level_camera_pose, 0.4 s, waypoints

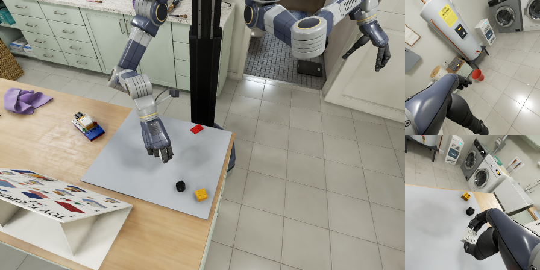R -119 627 449, -1 100 0, 45 0 -89, 26, tips 15 26 124, 24 66 125, 6 67 125, -10 40 61, -21 39 55. L 604 441 747, 0 100 0, -76 0 65, 96, tips 15 12 123, 21 -106 124, 4 -106 125, -13 -107 122, -28 -104 102. Base. Camera 702, 2 76 65, 100 -2 0
R470657362499600500545500411026t500500500i500500500m500500500r500500500l500500500 L651610437500600500424500565096t500500500i500500500m500500500r500500500l500500500 B500500500

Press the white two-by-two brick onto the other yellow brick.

R451650372500600500521500402012t502523493i498488496m500489496r500501497l500501497
